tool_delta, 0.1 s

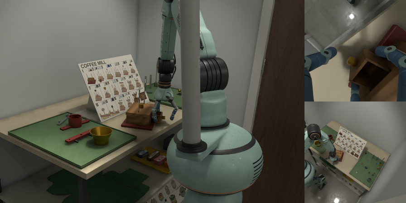R 77 522 1345, 0 100 0, -98 0 19, 79, tips 0 -46 146, 43 24 146, -42 24 146. Base. Camera 563, 2 32 95, 100 -6 0

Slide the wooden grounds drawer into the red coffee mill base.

R499496500500500500498t500500500i499499500m501499500 B500500500
